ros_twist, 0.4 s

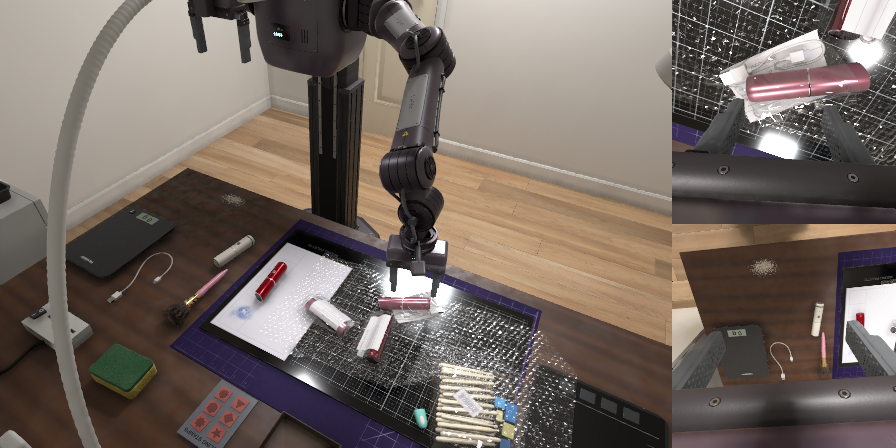R 443 39 417, 0 0 -100, 0 100 0, 110. L 533 555 54, -5 5 -100, 28 -96 -6, 70. Camera 1142 709 716, -68 -38 -63, -50 87 1

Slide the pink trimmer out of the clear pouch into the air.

right_twist: {linear: {x: 0.000, y: 0.000, z: 0.000}, angular: {x: 0.00, y: 0.00, z: 0.00}}
right_gripper: {position: 0.110}
left_twist: {linear: {x: 0.001, y: 0.001, z: -0.055}, angular: {x: -0.13, y: -0.05, z: -0.02}}
left_gripper: {position: 0.084}
